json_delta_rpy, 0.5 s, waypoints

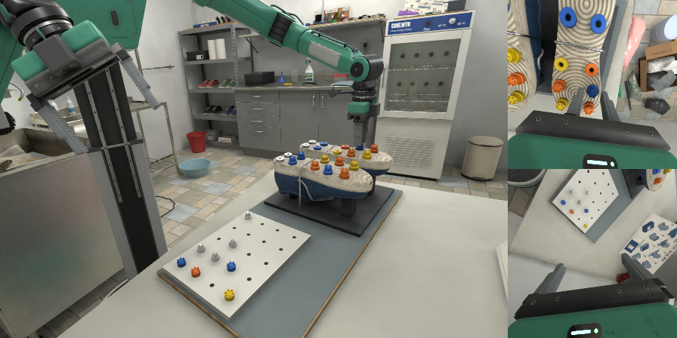R 517 13 365, 31 36 -88, 15 90 42, 110. L 388 669 178, 0 0 -100, -36 93 0, 32. Base. Camera 952 9 439, -82 42 -38, 48 88 -7

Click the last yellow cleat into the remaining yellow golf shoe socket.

{"right": {"position": {"x": -0.4, "y": -0.6, "z": 0.2}}, "left": {"position": {"x": 25.1, "y": -74.8, "z": 25.3}}}
